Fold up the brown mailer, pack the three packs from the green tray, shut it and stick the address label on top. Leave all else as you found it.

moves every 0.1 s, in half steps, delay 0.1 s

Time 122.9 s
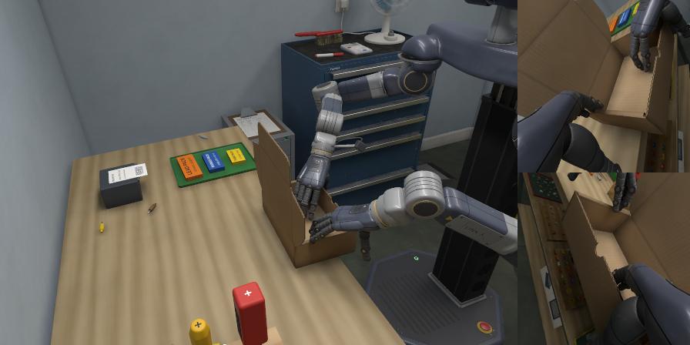C533 R531669461497600497452496413096t516488623i521605624m503608626r487606622l472605602e553628563 L538654404482598501584516448096t515512623i521394624m503390622r487393622l472396602e631646374

L495540502m501507506
Rm501489501 L495520502m501507506
L495496502m501508506
L495476502m501508505
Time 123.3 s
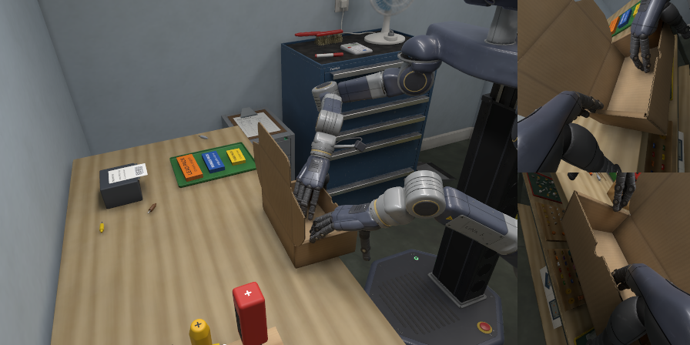C533 R531669461498600496452496413096t515488623i521605624m504607625r487606622l472605602e553628563 L537652404485599501584513448096t515512623i521394624m504392626r487393622l472396602e629644373

L497464503m500507503
L501470503m500502500
Lm500497497
L501498503499500497500m500495497
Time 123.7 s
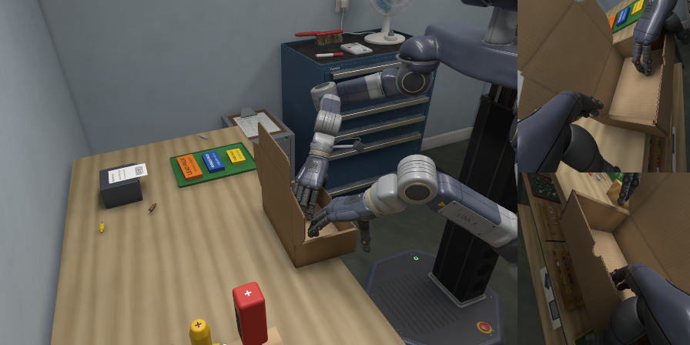C533 R531669461498600496452496413096t516488623i521605624m505606625r487606622l472605602e553628563 L537647404491600499585508448096t515512623i521394624m504398628r487393622l472396602e625639371

Rm498491503
hold
hold
hold
Rm498492502
